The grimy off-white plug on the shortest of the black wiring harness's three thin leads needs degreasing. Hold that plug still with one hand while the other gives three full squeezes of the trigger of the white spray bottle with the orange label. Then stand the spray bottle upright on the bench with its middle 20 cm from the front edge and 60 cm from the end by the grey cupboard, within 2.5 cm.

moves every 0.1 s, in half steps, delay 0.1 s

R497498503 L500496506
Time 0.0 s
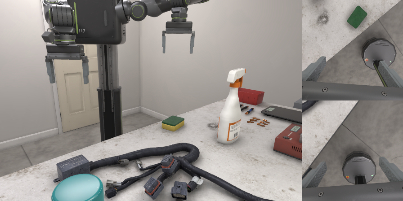C516 R429537426500600500400500506110e401505490 L531513482500600500400500506110e566438543

R497502503 L500500506e501508501
R498512504e499510496 L500512508e500516500
R498528504e500524497 L498526507e501532501
R497540503e500534497 L500538506e504552502
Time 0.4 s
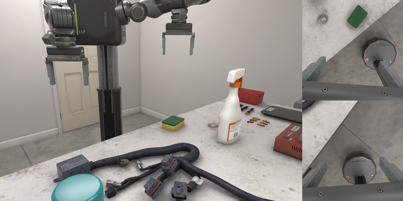C516 R429539426500600500400500506110e401506490 L531516483500600500400500506110e566440543

R497550503e499540499 L500548506e510588505
R497550503e499540499 L500550506e513600505
R498544504e500538497 L500544506e506568503
R498540504e500536497 L500538506e501552501
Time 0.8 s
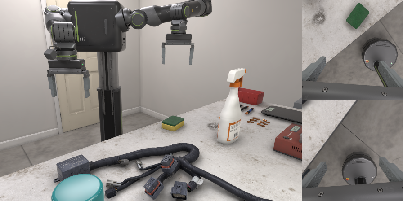C516 R429550426500600500400500506110e401516491 L531527482499600500400499506110e568455544

R497540503e499536496 L498538507e504562502
R497538503e499534496 L498536504e500544500
R497540503e499536496 L500540506e501548501
R497538503e499536496 L500538506e500542500
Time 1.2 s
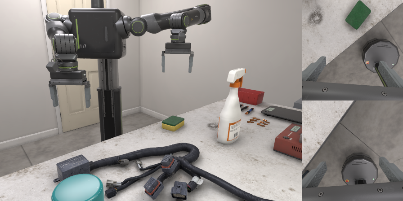C516 R429560426500600500400500506110e401525491 L531536482500600500400500506110e568465544

R497534503e500536494 L500534506e496516498
R497524503e500530494 L500524506e490494495
R497512503e500514494 L498510504e494498497
Le501506501
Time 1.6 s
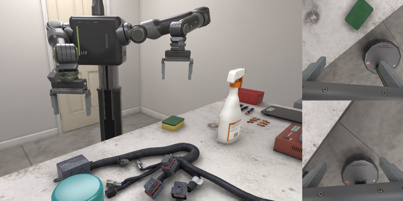C516 R429567426500600500400500506110e401534490 L531543482500600500400500506110e567468543

hold
hold
hold
R499494499494494494472 L506500494492496497460
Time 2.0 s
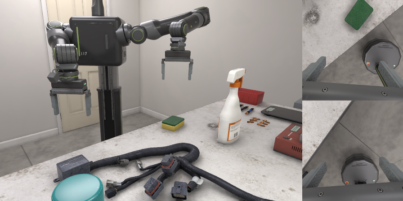C516 R429567426500600500400500506110e401535490 L531543482500600500400500506110e566468543

R500486492490488487500 L510502479483492494460e504522502
R502480490488482484500 L516504468476490489460e511540506
R505478490485478481500 L521506461472488488460
R506478494485478478500 L525504460471486486466
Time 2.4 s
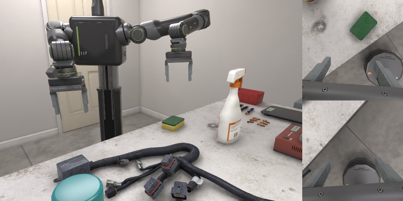C516 R429564424510599493401509495086e399536491 L533544476506599487400506499083e567471544

R507476496485478478500 L525502460471486486500
R507476499482478478500 L522500462469486488500
R507476502482478478500 L522498465469486488500
R507478504485476478500 L523498470471486486500
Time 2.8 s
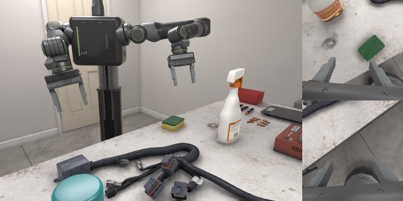C516 R431559423528595484406524476082e396541493 L539545466518593467402514486070e569481545

R510478505485476478500 L523498470469486485500
R510478505485478478500 L523498470468486486500
R511476506482478478500 L522496471469486488500
R511476509482478478500 L522496471471486486500
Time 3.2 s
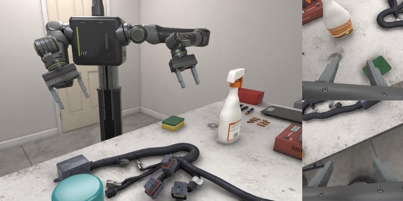C516 R434554423546586480417534457082e393544494 L544546459531580449406518472056e570494546

R510476510485478478500 L521494472471486486500
R510476510485478478500 L522494474469486488500
R511476509484478477500 L522494474468486486500
R510476510485478478500 L522494474469486485500
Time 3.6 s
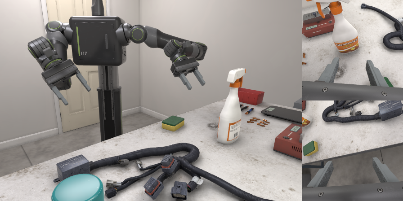C516 R437549425563575479432540439082e389548496 L549545452544564437411519458056e567513547

R510474510484478480500 L520492475471486486500
R510474510482478478500 L520492475469486488500
R510476510484478477500 L520492475469486488500
R510474510485476478500 L522492477469486488500
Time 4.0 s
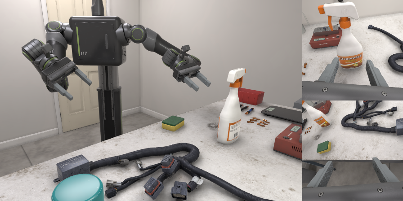C516 R439543426577561482450541424082e385550496 L554544446556544430418515445056e559532547

R510474513484476480500 L520492478468486486500
R508474512482478478500 L520492478469486485500
R508474512484478477500 L519492479471486486500
R507472510484478477500 L519492479469488488500
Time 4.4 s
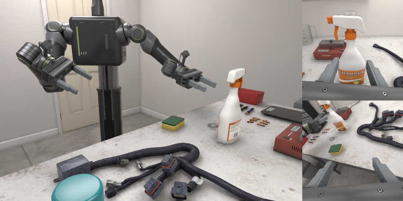C516 R442538428589545491472537412082e381550496 L559543440567521429426509433056e549547546

R507474510484480480500 L517492481471488486500
R505480509488484484500 L513492488476490489500
R503486509492488488500 L507494493483492494500
R500492506494494494500 L503496497
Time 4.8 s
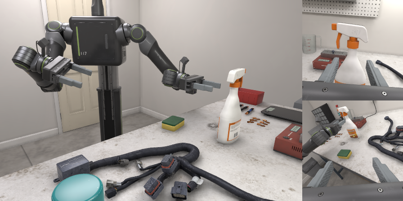C516 R443533430595532499489530405082e379549494 L563542436574502432432501426056e540556543

R498496504
L498496504499500499500
hold
hold
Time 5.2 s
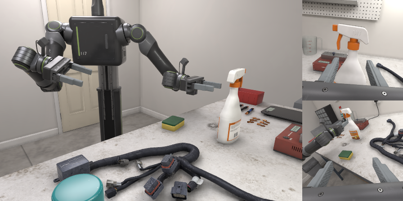C516 R444533430595531500491529405082e379549494 L563542435575500433433500425056e538557542

hold
hold
L497496503
R497498506 L496494504
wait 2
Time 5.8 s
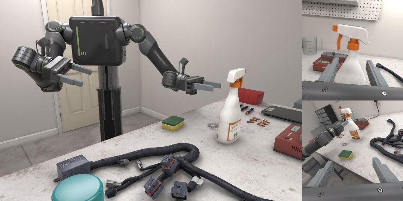C516 R443533430595531500491529405082e379549494 L563541436574500433433500426056e538557542

R497498503
hold
L510502493
L528510477
L548512457
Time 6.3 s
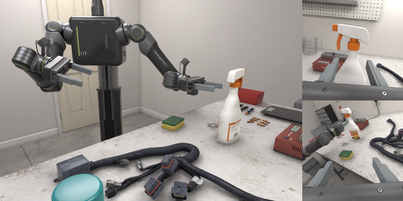C516 R443533430595531500491529405082e379550494 L565542434575500433433500425056e539557542

L567508442
L565502444
L546498459
L525498479
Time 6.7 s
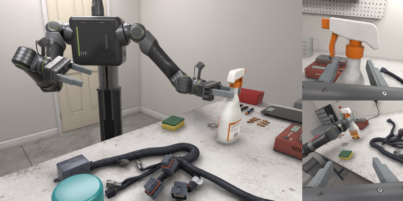C516 R443533430595531500491529405082e378549494 L579544422575500433433500425056e541552533

L509496495
hold
L497496503
hold
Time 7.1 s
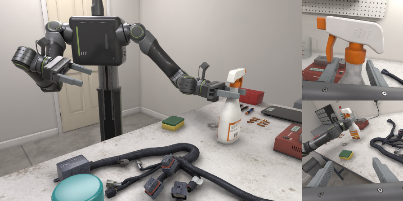C516 R443533430595531500491529405082e378550494 L581544420575500433433500425056e542551530

L497498503500500500469
hold
hold
hold
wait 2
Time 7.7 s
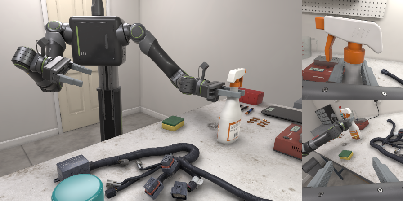C516 R443533430595531500491529405082e378550494 L581544420574500433433500426032e542551530

R498494504497496497500 L499490501
R501488507495492491500 L499474501
R503484509490486487500 L490458501499504499490
R503478511488482484500 L474448502499512499500
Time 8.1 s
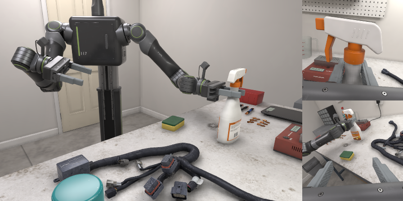C516 R444532431596528503495527404082e378549494 L581543420575501434434500425031e542550530

R500474514485480481500 L455450504500520500500
R501474516484480480500 L438452504499528499500
R502476514484480480500 L428460502499532499500
R504476513485480481500 L422464502499536499500
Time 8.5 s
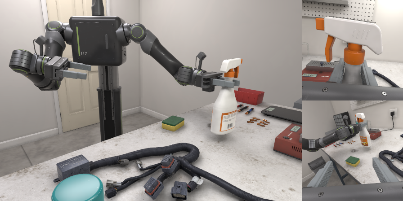C516 R445527432598516515512516402082e377547491 L572534420564501424424500436031e547546534

R504476513485480481500 L415466503499538499500
R502476514485480481500 L412470506499538499500
R500478514486482483500 L411472508499536499500
R498484510490486487500 L409472506499536499500
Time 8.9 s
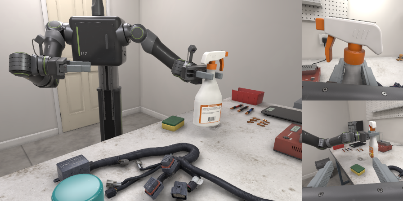C516 R446522435596504529529502404082e378542488 L555528420541501409409500459031e552542540

R498490507493492493500 L406476509499538499500
R497494506 L405480510499538499500
L402484513499538499500
L401486514500538500500
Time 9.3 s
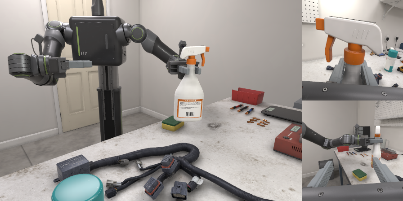C516 R446520435594500535535495407082e379539486 L535524422515500401401500485031e553541543

L399488516500538500500
L398490517497538500500
L398494520497538500500
L399496521500538500500
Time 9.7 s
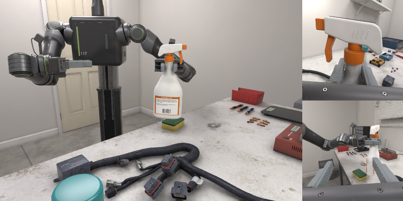C516 R446520435594500535535495407082e379539486 L513523424487500401401500513031e551544542

L400498523500538500500
L402500524497538500500
L405502524497538500500
L409500526500538500500
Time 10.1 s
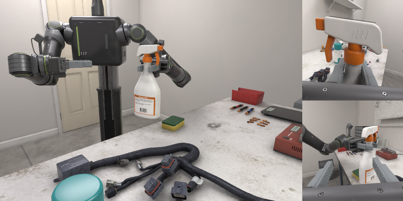C516 R446520435594500535535495407082e379539486 L492524429460500408408500540031e543552540

L414498526500538500500
L417498526500538500500
L422498525499538501500
L426498526499538501500
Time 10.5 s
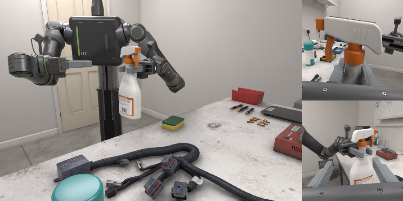C516 R446520435594500535535495407082e379539486 L474526434436501423423500564030e535558536

L430498525499538499500
L433498525499538499500
L443498521499532501500
L459498517499524501500
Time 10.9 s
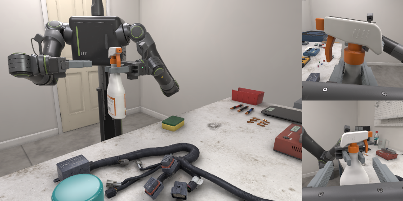C516 R446520435594500535535495407082e379539486 L459527439417500444444500583030e526563529

L473496512500516500500
hold
hold
hold
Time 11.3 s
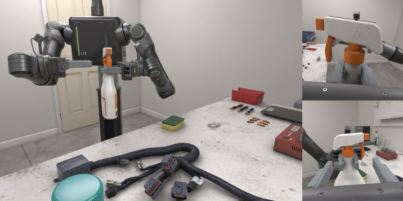C516 R446520435594500535535495407082e379539486 L453527441411500455455500589030e521564526

hold
L497496503
R497498506
hold
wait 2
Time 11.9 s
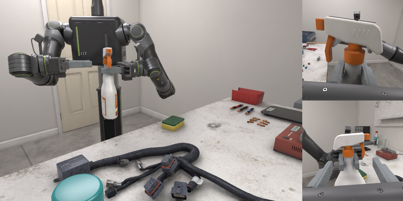C516 R446520436594500535535495407082e379540486 L453527441411500455455500589030e521564526

R522496515
R550496524
R574498532
R584498533
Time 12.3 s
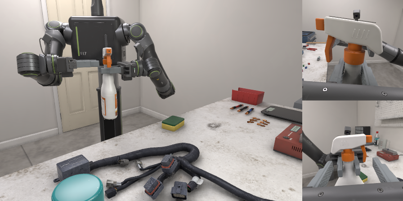C516 R454520438594500535535495407082e383540487 L453527440411500455455500589030e521564526

R569498529
R543500520
R517500512
hold
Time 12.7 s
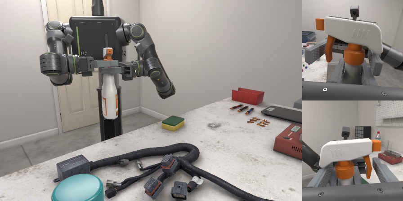C516 R468520443594500535535495407082e393540491 L453527441411500455455500589030e521564526

hold
hold
R498498504500500500480
hold
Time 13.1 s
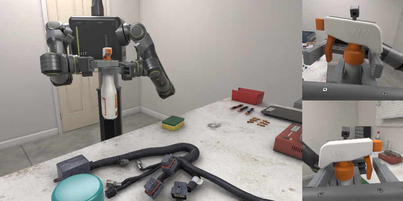C516 R468520443594500535535495406082e394541491 L453527440411500455455500589030e521564525

R498496504
hold
hold
hold
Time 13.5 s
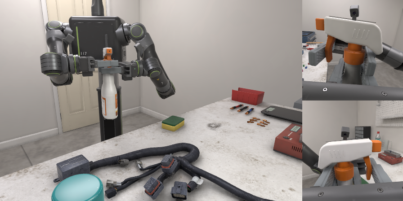C516 R468520443594500535535495406064e394541491 L453527441411500455455500589030e521564526

R497498506500500500497
hold
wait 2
L497498503500500500515
hold
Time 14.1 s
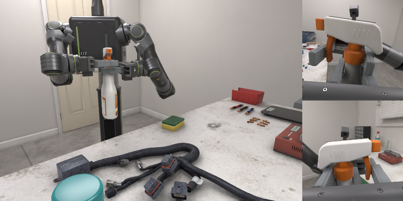C516 R468520443594500535535495406063e394540491 L453527441411500455455500589030e521564526

hold
hold
hold
hold
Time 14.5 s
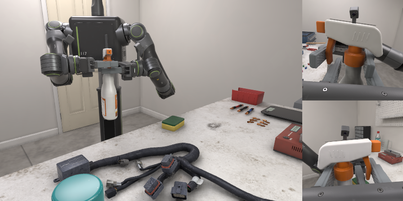C516 R468521443594500535535495406064e394541491 L453527441411499455455500589045e521564526

L512498510
L535498522
R498494504 L556502530504498499500
L571510529509492497500
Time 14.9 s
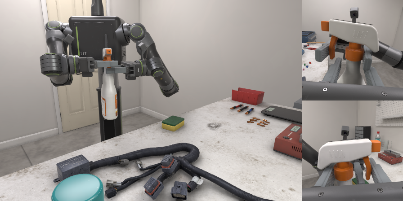C516 R468521443594500535535495406064e394541491 L458527443411500455455500589045e527562528

L569518520514486495500
L556528504520480492500
R493506507503500500500 L546534490523476492500
R488526511507500502500 L539534483526474492500
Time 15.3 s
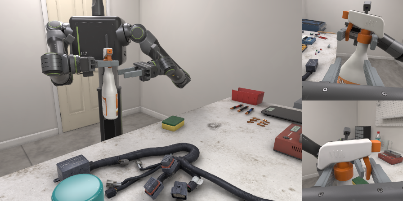C516 R468521443594500535535495406064e394541491 L473532445417511445444491582045e544551539

R490548515513500505500 L537534478527476491500
R495564518515500507500 L537534476524476491500
R501574518517498506500 L535534470524476491500
R504578513517498506500 L532534464526474489500
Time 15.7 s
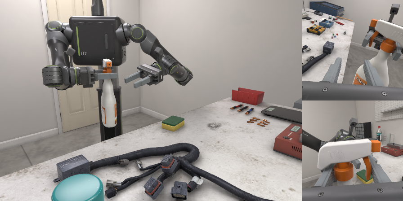C516 R467533446594500535535505406064e393546495 L482541440430527434429480568045e547548541

R505578509517500506500 L529534456526474489500
R506576506517502506500 L525534448526476489500
R507576507518500508500 L518534444526476489500
R508576509518500508500 L516534438526474489500
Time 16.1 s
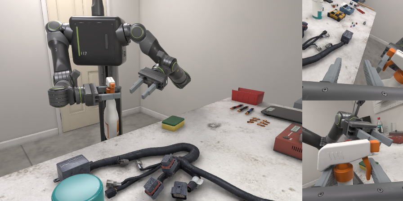C516 R469552447594500535535518408063e393548498 L488549429445546430416475549045e543551533

R511574514517500506500 L513532432523474489500
R512574522517500506500 L509532428523476489500
R514562523515500507500 L505532427524476488500
R511542523511500506500 L502532426524474488500
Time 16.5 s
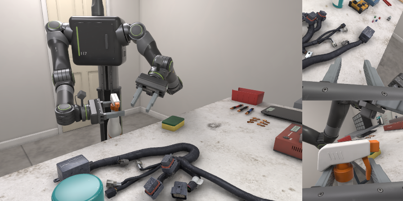C516 R472569450594499535534530411063e394546496 L491557412463562431407474527045e529555516

R505520517507500504500 L500530431524474488500
R500504511 L499530435523474486500
L497528442522474488500
L496528449522474488500
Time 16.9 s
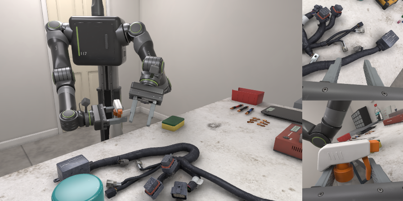C516 R474575452594500535533534412063e395543494 L492564397482577439402480503045e513553498

L498526455523474486500
L498526463522474488500
L498524472523474489500
L499522479523474489500
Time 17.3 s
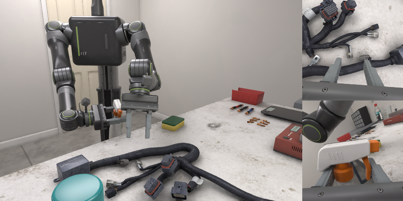C516 R474575452594500535533534412063e395543494 L491571387500588452402490481045e500545485

L498518486520478489500
L496512496514484492500
L496504501507490496500
hold
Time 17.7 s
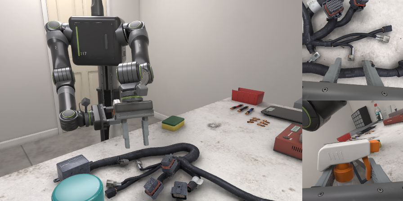C516 R473575452594500535533534412063e395543494 L491575383512593466406500466045e491535476

L500496506500498500500
hold
hold
hold
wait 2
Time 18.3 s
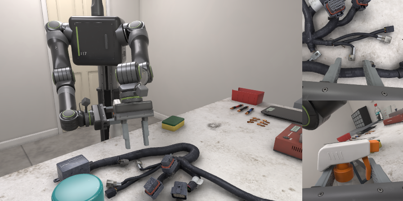C516 R474575452594500535533534412063e395543494 L491576383513593466406500465045e490535475

L497494506
hold
hold
L498498504
L498500504500500500492
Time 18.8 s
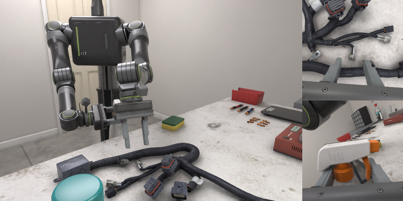C516 R474575452594500535533534412063e395543494 L491575383513593466406500465045e490535475

L501514499
L503532492
L505548487
L506556486
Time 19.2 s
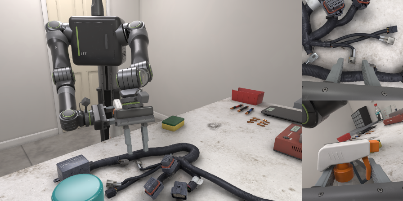C516 R474575452594500535533534412063e395543494 L492581381513593467407500465037e490533474

L503544489499502499500
L500524497
L498506504
hold
